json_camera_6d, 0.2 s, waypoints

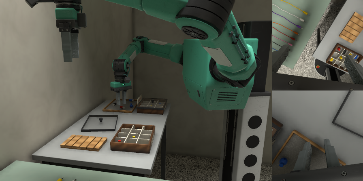R -82 67 1277, 1 98 22, -81 14 -57, 25. L -180 -98 637, 1 97 22, -10 -22 97, 110. Camera 419, -1 -97 -22
{"right": {"position": [-0.082, 0.067, 1.277], "rotation": [0.588, 0.171, -0.790, -0.808, 0.141, -0.571], "gripper": 0.025}, "left": {"position": [-0.180, -0.098, 0.637], "rotation": [-0.995, 0.034, -0.096, -0.101, -0.222, 0.970], "gripper": 0.110}}

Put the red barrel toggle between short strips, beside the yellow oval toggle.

{"right": {"position": [-0.085, 0.060, 1.332], "rotation": [0.670, 0.155, -0.726, -0.743, 0.159, -0.651], "gripper": 0.025}, "left": {"position": [-0.180, -0.099, 0.637], "rotation": [-0.995, 0.034, -0.097, -0.102, -0.221, 0.970], "gripper": 0.110}}
